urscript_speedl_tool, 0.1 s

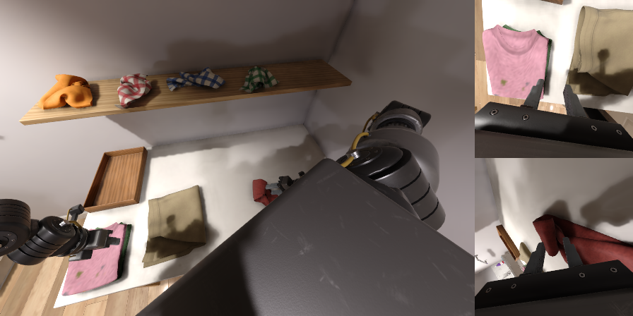R 159 683 343, -66 70 27, 65 72 -27, 36. L -429 589 101, -2 99 14, 99 0 15, 40. Base. Head -38 52. Camera 1522, 0 79 62, 100 0 0

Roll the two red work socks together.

speedl(in_tool([-0.002, -0.035, -0.031, -0.62, -0.01, -0.05]), a=5) # right
rq_move(163) # right
speedl(in_tool([0.000, 0.000, 0.000, 0.00, 0.00, 0.00]), a=5) # left
rq_move(163) # left
set_base([0.000, 0.000, 0.00])
set_head([0.00, 0.00])
